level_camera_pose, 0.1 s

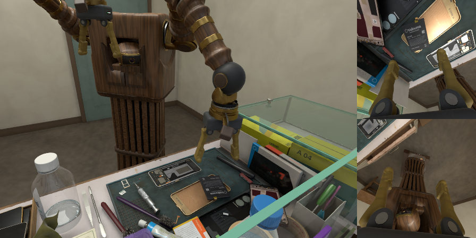R -233 73 608, 0 100 0, -97 0 24, 100. L 116 306 434, 0 100 1, -99 0 -15, 89. Camera 397, 2 42 91, 100 -4 0
R442518402500600500403500524100 L529576358500600501401500485089

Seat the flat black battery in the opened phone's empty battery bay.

L529585353500600500402500481089
